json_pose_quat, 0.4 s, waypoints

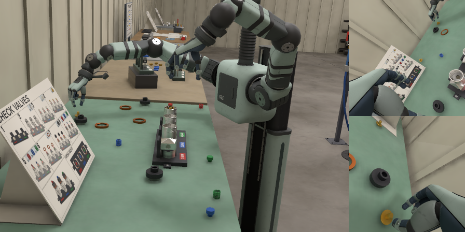R 681 -315 61, 0 0 -100, 89 45 0, 12, tips 13 22 105, 12 57 105, 6 36 63, -8 34 55. L 504 347 315, -1 0 -100, -82 57 1, 66, tips 13 0 105, 20 -79 106, 5 -78 106, -8 -34 55. Base. Camera 1030 1402 547, -41 -86 -29, -91 41 5
{"right": {"position": [0.681, -0.315, 0.061], "rotation": [0.001, 0.523, 0.852, 0.000], "gripper": 0.012, "thumb": [0.013, 0.022, 0.105], "index": [0.012, 0.057, 0.105], "middle": [0.006, 0.036, 0.063], "ring": [-0.008, 0.034, 0.055]}, "left": {"position": [0.504, 0.347, 0.315], "rotation": [0.003, 0.466, -0.885, -0.004], "gripper": 0.066, "thumb": [0.013, 0.000, 0.105], "index": [0.020, -0.079, 0.106], "middle": [0.005, -0.078, 0.106], "ring": [-0.008, -0.034, 0.055]}, "base": [0.000, 0.000, 0.000]}

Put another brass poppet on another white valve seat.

{"right": {"position": [0.683, -0.311, 0.024], "rotation": [0.001, 0.526, 0.850, -0.005], "thumb": [0.012, 0.022, 0.105], "ring": [-0.008, 0.033, 0.055]}, "left": {"rotation": [0.004, 0.466, -0.885, -0.004]}}
